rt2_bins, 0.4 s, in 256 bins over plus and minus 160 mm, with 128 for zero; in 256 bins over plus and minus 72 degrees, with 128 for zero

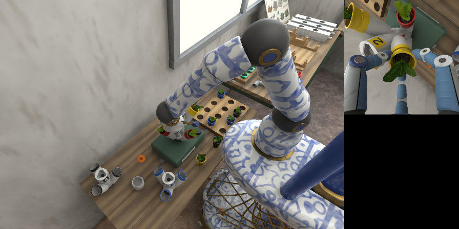R 416 173 287, 23 -39 -89, 5 92 -39, 40, tips 0 -27 146, 25 14 146, -24 15 146. Base. Camera 71 555 980, 44 -47 -77, -75 -66 -3

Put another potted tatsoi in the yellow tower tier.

0 129 127 125 125 126 128 211 128 128 128 127 128 127 128 128 128 128 128 128
